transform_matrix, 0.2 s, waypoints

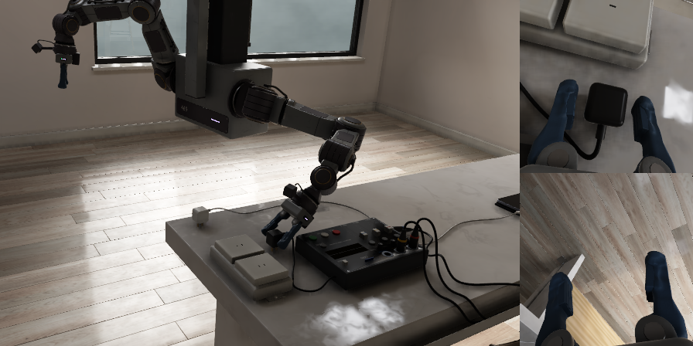R 372 -330 237, 12 4 -99, -47 -88 -9, 72. L 262 534 37, 71 -14 -70, -19 -98 0, 54. Base. Camera 1106 1314 645, -66 -66 -37, -73 68 7
right matrix: 0.876 -0.467 0.122 0.372 -0.474 -0.880 0.035 -0.330 0.091 -0.089 -0.992 0.237; gripper: 0.072
left matrix: 0.682 -0.194 0.705 0.262 -0.136 -0.981 -0.138 0.534 0.719 -0.002 -0.695 0.037; gripper: 0.054
base: 0.000 0.000 0.000

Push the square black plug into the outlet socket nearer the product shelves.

right matrix: 0.876 -0.466 0.122 0.372 -0.473 -0.880 0.035 -0.330 0.091 -0.089 -0.992 0.237
left gripper: 0.014
